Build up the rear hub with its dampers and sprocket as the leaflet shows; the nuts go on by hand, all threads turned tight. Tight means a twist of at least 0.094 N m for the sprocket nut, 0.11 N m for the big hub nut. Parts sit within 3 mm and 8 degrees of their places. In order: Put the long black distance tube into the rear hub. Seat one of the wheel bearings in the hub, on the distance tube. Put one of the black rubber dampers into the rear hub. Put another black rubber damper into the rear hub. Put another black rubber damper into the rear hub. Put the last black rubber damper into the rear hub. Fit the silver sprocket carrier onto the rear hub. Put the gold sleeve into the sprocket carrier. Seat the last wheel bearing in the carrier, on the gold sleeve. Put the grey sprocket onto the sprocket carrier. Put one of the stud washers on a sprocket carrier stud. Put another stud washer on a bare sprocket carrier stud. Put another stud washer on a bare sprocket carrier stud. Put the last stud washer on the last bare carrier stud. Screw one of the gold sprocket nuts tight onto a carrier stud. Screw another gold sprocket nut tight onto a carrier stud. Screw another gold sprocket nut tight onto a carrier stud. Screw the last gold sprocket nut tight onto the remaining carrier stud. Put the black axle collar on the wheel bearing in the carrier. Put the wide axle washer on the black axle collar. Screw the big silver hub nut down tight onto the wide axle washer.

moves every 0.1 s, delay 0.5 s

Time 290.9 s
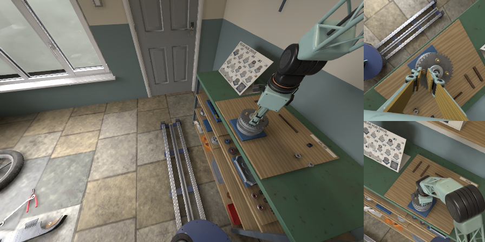C550 R599625358510598514549483586019e566455269

R500500500496460494500
R499500500496460494500
R500500500496462495500
R500500500497469496500
R500500500498477497492
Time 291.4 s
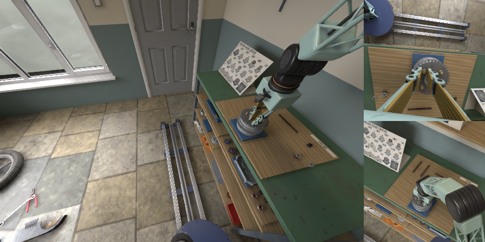C550 R599625358510598515475488596019e566455269

R500500500499488498500
hold
hold
hold
hold
